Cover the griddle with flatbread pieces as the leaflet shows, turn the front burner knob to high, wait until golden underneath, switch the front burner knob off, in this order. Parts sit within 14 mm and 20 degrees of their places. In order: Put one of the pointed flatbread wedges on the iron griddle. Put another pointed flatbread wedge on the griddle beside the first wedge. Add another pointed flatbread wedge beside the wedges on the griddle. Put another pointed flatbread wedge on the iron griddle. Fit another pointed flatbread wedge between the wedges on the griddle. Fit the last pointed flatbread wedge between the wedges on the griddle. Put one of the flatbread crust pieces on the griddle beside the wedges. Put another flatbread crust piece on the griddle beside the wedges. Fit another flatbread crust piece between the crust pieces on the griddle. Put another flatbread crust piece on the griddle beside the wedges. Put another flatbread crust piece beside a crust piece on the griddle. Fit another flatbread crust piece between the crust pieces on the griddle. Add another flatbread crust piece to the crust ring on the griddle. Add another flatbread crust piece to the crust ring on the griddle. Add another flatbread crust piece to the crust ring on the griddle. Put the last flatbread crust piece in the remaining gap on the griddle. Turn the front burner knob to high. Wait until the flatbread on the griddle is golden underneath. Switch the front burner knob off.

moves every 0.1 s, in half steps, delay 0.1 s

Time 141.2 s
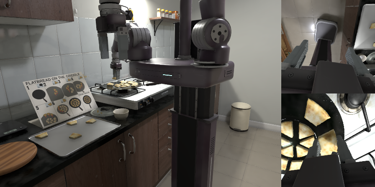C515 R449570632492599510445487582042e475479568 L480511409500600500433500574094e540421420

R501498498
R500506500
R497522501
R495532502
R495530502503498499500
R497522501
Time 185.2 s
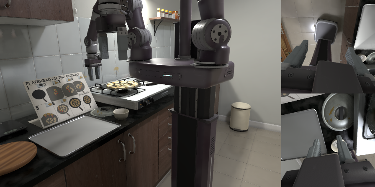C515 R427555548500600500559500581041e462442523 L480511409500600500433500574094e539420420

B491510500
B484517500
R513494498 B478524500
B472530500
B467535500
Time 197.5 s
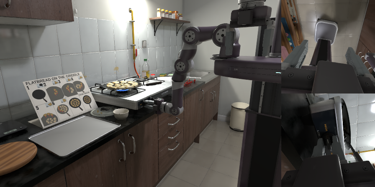C515 R508600557420500560500400500022e563532517 L584511400500600500432500574094e643420411

hold
hold
hold
hold
hold
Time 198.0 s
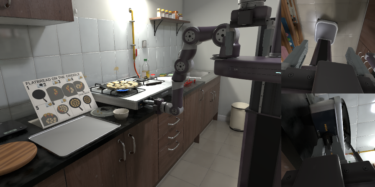C515 R508600557420500560500400500022e563532517 L584511400500600500432500574094e643420411

hold
hold
hold
hold
hold
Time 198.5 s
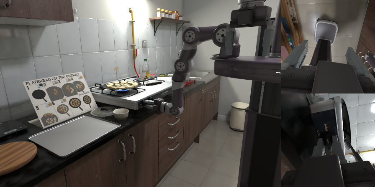C515 R508600557420500560500400500022e563532517 L584511400500600500432500574094e643420411

hold
hold
hold
hold
hold
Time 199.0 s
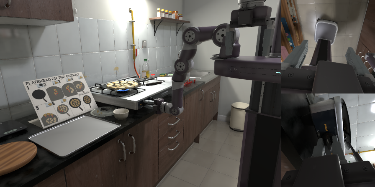C515 R508600557420500560500400500022e563532517 L584511400500600500432500574094e643420411

hold
hold
hold
hold
hold
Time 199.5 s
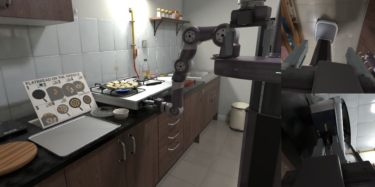C515 R508600557420500560500400500022e563532517 L584511400500600500432500574094e643420411

hold
hold
hold
hold
hold
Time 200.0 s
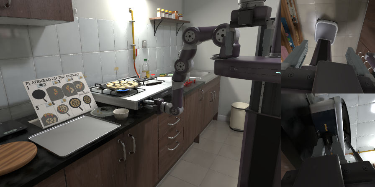C515 R508600557420500560500400500022e563532517 L584511400500600500432500574094e643420411

hold
hold
hold
hold
hold
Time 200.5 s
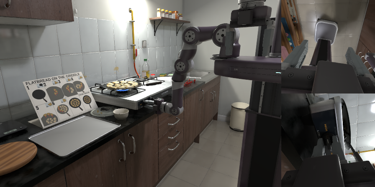C515 R508600557420500560500400500022e563532517 L584511400500600500432500574094e643420411

hold
hold
hold
hold
hold
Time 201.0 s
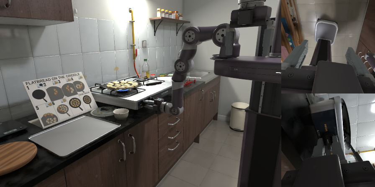C515 R508600557420500560500400500022e563532517 L584511400500600500432500574094e643420411

hold
hold
hold
hold
hold
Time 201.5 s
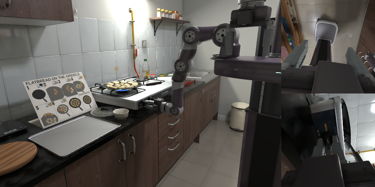C515 R508600557420500560500400500022e563532517 L584511400500600500432500574094e643420411

hold
hold
hold
hold
hold
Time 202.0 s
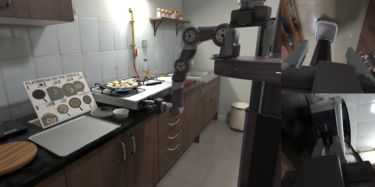C515 R508600557420500560500400500022e563532517 L584511400500600500432500574094e643420411

hold
hold
hold
hold
hold
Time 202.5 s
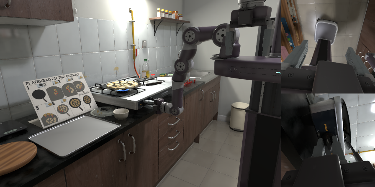C515 R508600557420500560500400500022e563532517 L584511400500600500432500574094e643420411

hold
hold
hold
hold
hold
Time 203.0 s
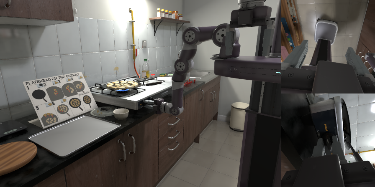C515 R508600557420500560500400500022e563532517 L584511400500600500432500574094e643420411

hold
hold
hold
hold
hold
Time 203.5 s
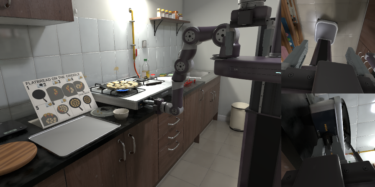C515 R508600557420500560500400500022e563532517 L584511400500600500432500574094e643420411

hold
hold
hold
hold
hold
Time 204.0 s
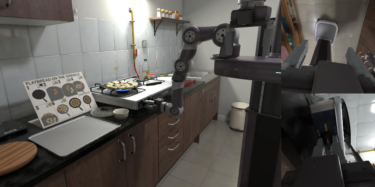C515 R508600557420500560500400500022e563532517 L584511400500600500432500574094e643420411

hold
hold
hold
hold
hold
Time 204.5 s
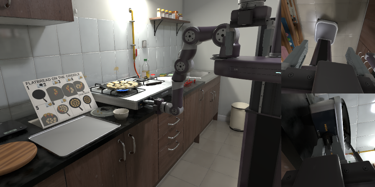C515 R508600557420500560500400500022e563532517 L584511400500600500432500574094e643420411

hold
hold
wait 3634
R501498498500500500485
hold
hold
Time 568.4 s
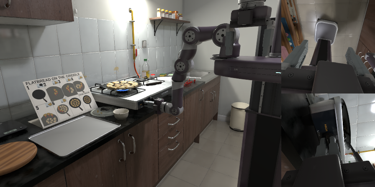C515 R508600557420500560500400500009e563532517 L584511400500600500432500574094e643420411

hold
R503500499492500507500
R503500499477500517497
R503500499459500530500
R503500499443500542500
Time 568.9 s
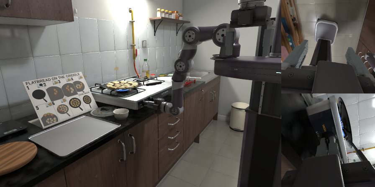C515 R508600557420500560509401512009e563532517 L584511400500600500432500574094e643420411

R503500499434500550500
R503500499429500555500
R503500499426500556500
R503500499427500554500
R503500499433500552500
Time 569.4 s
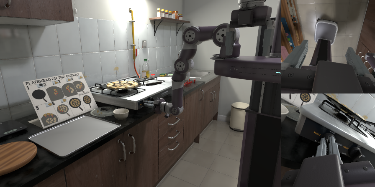C515 R508600557420500560548441565009e562532517 L584511400500600500432500574094e643420411

R503500499437502548500
R503500499449502539500
R503500499461502529500
R503500499475502521500
hold
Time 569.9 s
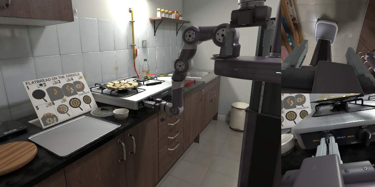C515 R508600557420501559559497580009e562531517 L584511400500600500432500574094e643420411

hold
R503500499498502504500
hold
hold
R501498498500500500500
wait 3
R501498498500500500500
hold
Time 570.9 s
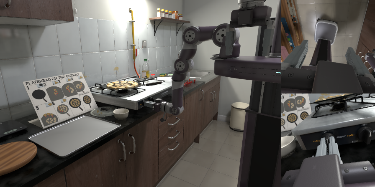C515 R508600557419500559559500581009e562531517 L584511400500600500432500574094e643420411

hold
hold
R501498498500500500521
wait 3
R505496498500500500510
R513498493499502502500
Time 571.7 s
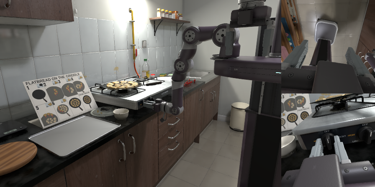C515 R507600557419501559559500581030e562531517 L584511400500600500432500574094e643420411

R524500486
R539500471499502502500
R552498460
R563500452
R566498450
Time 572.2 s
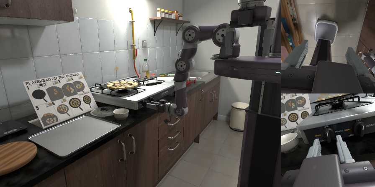C515 R516600551420501560560501580040e564531515 L584511400500600500432500574094e643420411

R564498453
R553500461
R531500476
hold
hold
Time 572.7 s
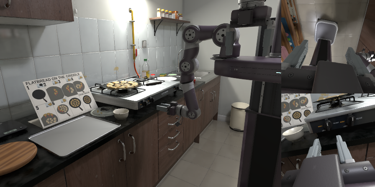C515 R530600541420501560560501580040e568532512 L584511400500600500432500574094e643420411

hold
hold
hold
hold
hold
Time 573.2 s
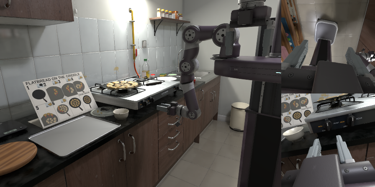C515 R530600541420500560560501580040e568532512 L584511400500600500432500574094e643420411

hold
hold
hold
hold
hold
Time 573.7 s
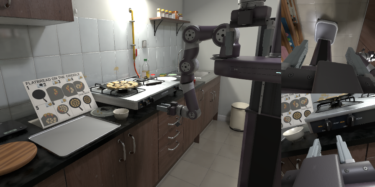C515 R530600541420500560560501580040e568532512 L584511400500600500432500574094e643420411

hold
hold
hold
hold
hold
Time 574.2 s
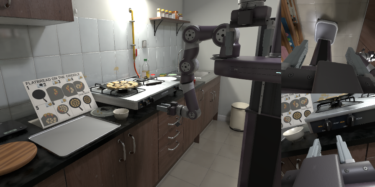C515 R530600541420500560560501580040e568532512 L584511400500600500432500574094e643420411

done
